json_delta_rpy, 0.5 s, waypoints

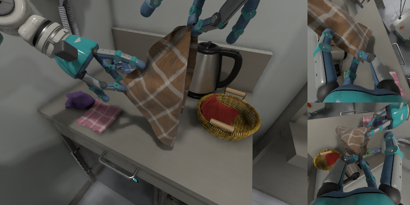R 402 9 474, 24 44 -87, 87 30 39, 0, tips 0 -6 123, 75 0 122, 0 8 123, -75 0 122. L 408 150 346, 17 -72 -67, -98 -8 -17, 0, tips 0 7 125, 76 0 121, 0 -5 127, -75 0 122. Base. Head 13 41. Camera 158 18 531, 73 16 -66, 22 -98 0

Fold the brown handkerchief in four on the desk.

{"right": {"position": {"x": -12.7, "y": 2.1, "z": -22.4}, "rotation": {"roll": 2.8, "pitch": 6.4, "yaw": -10.9}, "thumb": {"thumb_x": 0.0, "thumb_y": 8.3, "thumb_z": -4.6}, "index": {"index_x": -0.1, "index_y": 0.0, "index_z": 0.1}, "middle": {"middle_x": 0.0, "middle_y": -13.0, "middle_z": -7.6}, "ring": {"ring_x": -0.9, "ring_y": 0.0, "ring_z": -0.4}}, "left": {"position": {"x": 2.4, "y": 26.9, "z": 13.6}, "rotation": {"roll": 13.6, "pitch": 0.9, "yaw": -4.0}, "thumb": {"thumb_x": 0.0, "thumb_y": -22.5, "thumb_z": -15.1}, "index": {"index_x": -0.3, "index_y": 0.0, "index_z": 0.1}, "middle": {"middle_x": 0.0, "middle_y": 33.1, "middle_z": -22.5}, "ring": {"ring_x": -0.3, "ring_y": 0.0, "ring_z": 0.3}}, "base": {"forward": -0.4, "left": 0.0, "turn_left": 0.0}, "head": {"pan": 0.1, "tilt": 0.1}}
